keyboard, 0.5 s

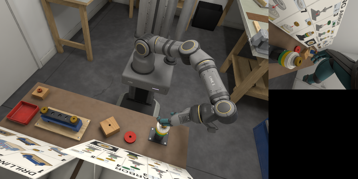R 179 568 340, -31 73 61, -89 0 -45, 49, tips 12 8 105, 20 71 105, 6 70 105. Base. Camera 740, 7 77 64, 100 -9 0

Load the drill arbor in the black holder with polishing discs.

> a4 r40 w28 k11 l6 z20 thumb 0 -4 0 index 0 4 0 middle 0 3 0
